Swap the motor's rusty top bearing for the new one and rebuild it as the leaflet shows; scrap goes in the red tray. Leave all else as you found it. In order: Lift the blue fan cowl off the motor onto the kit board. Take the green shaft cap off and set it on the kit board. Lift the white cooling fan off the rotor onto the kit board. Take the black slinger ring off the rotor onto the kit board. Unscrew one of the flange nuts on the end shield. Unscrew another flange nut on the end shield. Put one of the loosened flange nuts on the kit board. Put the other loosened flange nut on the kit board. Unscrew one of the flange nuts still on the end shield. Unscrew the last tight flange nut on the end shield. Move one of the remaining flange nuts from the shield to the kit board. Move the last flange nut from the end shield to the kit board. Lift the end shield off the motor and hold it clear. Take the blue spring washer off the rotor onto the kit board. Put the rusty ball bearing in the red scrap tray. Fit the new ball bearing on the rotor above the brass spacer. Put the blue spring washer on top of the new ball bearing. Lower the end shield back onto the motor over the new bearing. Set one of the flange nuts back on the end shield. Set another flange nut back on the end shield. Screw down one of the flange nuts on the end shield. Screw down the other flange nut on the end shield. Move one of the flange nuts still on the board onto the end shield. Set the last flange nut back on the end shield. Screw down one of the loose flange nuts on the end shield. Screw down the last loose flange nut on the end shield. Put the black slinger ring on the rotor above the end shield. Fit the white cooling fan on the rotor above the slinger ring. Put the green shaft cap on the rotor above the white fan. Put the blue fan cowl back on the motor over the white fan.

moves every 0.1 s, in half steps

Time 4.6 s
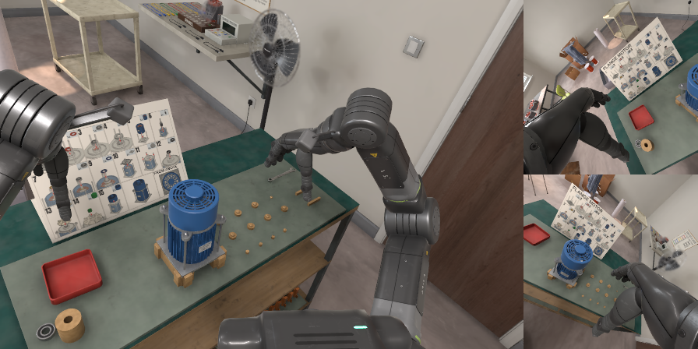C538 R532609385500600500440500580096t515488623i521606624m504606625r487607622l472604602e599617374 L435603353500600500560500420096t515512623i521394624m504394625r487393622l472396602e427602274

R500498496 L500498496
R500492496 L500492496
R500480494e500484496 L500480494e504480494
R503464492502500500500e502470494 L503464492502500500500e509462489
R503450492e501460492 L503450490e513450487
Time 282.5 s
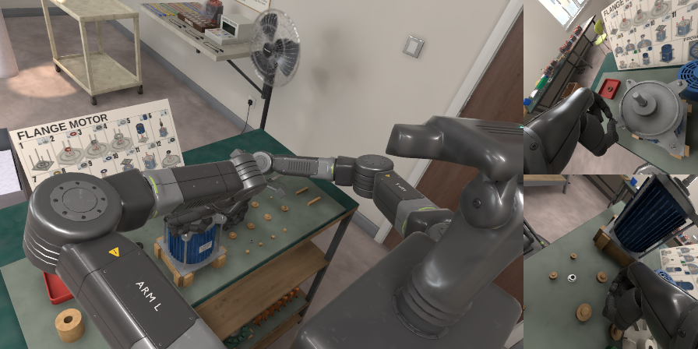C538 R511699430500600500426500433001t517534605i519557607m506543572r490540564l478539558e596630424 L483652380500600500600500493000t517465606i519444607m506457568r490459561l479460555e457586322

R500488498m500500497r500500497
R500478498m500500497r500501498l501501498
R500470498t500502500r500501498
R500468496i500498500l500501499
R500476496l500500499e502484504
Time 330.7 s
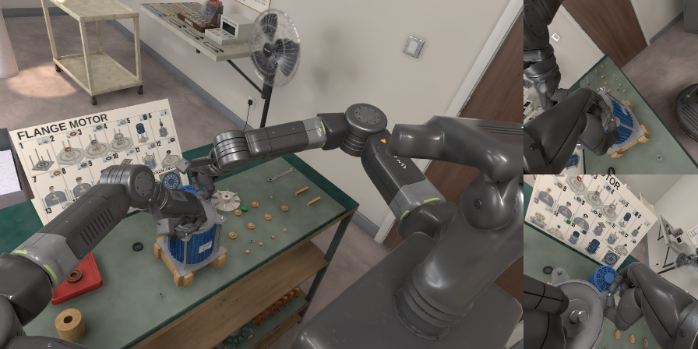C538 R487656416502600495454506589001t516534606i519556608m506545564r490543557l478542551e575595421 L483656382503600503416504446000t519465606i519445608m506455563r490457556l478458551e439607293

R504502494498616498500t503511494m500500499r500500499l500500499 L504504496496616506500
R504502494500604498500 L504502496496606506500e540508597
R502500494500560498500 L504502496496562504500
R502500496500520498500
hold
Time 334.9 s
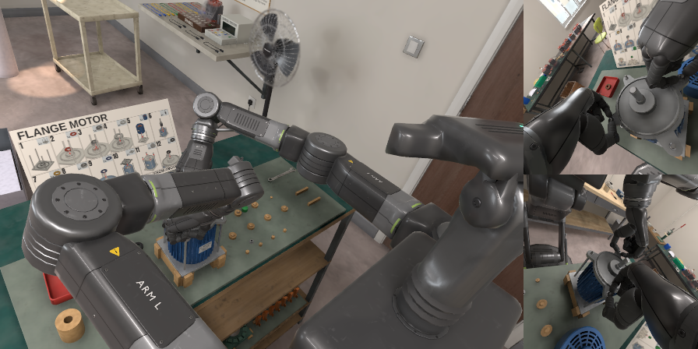C538 R485656415499600493485493401001t517534607i518558608m507543574r490540566l479539560e554612411 L483656380500600500600500494002t518466607i519442608m506457574r490460566l478461559e457587322

Rt500498500i501495500 Lt500502500i500505500
Rt501501498i501497498 Lt500502499i500501499
Rt501506496i501493496m500500497r500500497l500500498 Lt501497497i501505497m500500499r500500499l500500499
Rt502512494i502491494 Lt501491495i502507495m500500497r500500497l501500497
Rt501511494m500500497l501500497 Lt501489495i502509495
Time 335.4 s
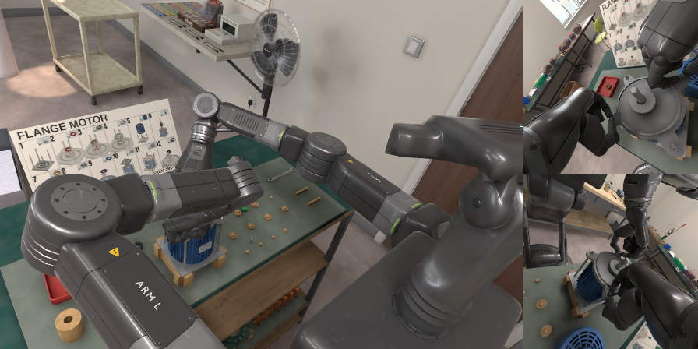C538 R485656415499600493485493401001t518534606i519557608m507543571r490540563l479539558e554612411 L483656379500600500600500494001t518466606i519444608m506456572r490460564l479461558e457587322

R502500500502520500500t501512494i502489494m500500497r500500497l501501497 L502498500500522502500m500500497r500500497
R502500500502552500500m500500497e574508548 L502498500502554504500t501489495i501511494m500500497r500500497l501500498e482488471
R504500500500578500500m500500497r500500497l500500498 L502498500502578506500m500500497l500500498
R504500502502592500500m500500497r499500497l500500498 L500498502504590506500m500500497r500500497l500500498
R504500502504602498500e611482543 L500498500504600506500m500500497r500500497l500500498e452500418
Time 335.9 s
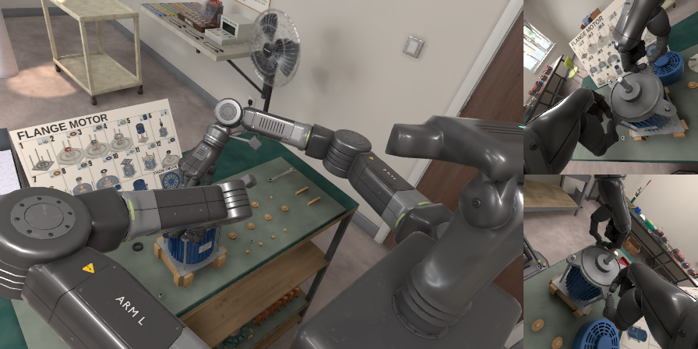C538 R485656416497600497434496425001t517534607i519556608m507544567r490540559l479539554e572613421 L482656380497600502580504441000t517465606i519445608m506456568r490460560l479461554e451585313

R504500500504602498500t502512494m500500497r500501497l500501498e592460531 L500498500504600504500
R504500500502592498500 L500500500504592502500m500500497r500499497l500499498
R504500498500582498500e542446507 L502500500502582500500e468512425
R504500498500578496500m500501498r499501499l500501498 L502500500502576500500
R504500498500572496500 L502500500500568500500m500499498r499499499l500499499e489488455
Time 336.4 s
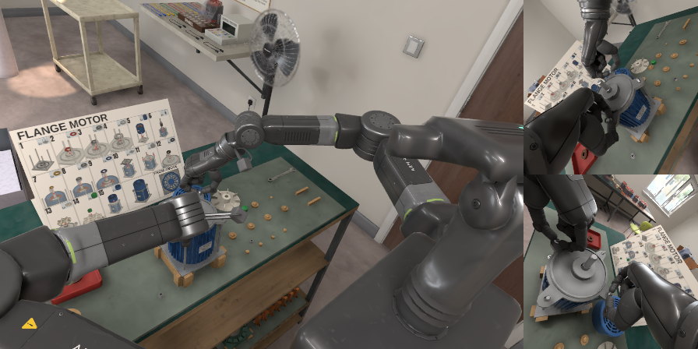C538 R486656417499600500400500492001t517534607i519556608m507544563r490541557l478541552e587600425 L482656381498600506517507402000t517465606i519444608m506456564r491459557l479460552e442587294

R504500498500566496500 L502500498500564498500
R504500496500562496500r500501499e490482495 L502500500500562498500
R502500496500560496500e486512499 L502500500500560500500r500499499l500499499
R502500496498558496500 L502500500500558500500
R502500496498558498500 L502500500500556500500e484552495
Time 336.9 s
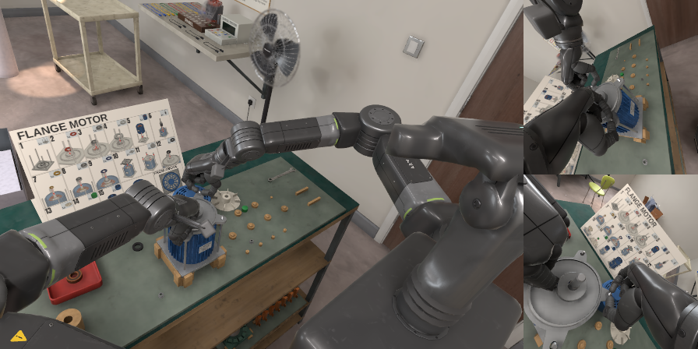C538 R486656417503600499410503544001t517534607i519556608m507545563r490542556l478541551e585596424 L483656381502600506464506407000t517465606i519445608m506455563r490458556l478458551e441585288

R502500496498558496500 L502500500500556500500e480584500
R502500496498558496500 L502500500500558500500e483594507
R502500496498570496500 L504500500500570502500e494604528
R502500496498588498500 L504500500498588504500
R502500494498604498500 L504500498496604506500
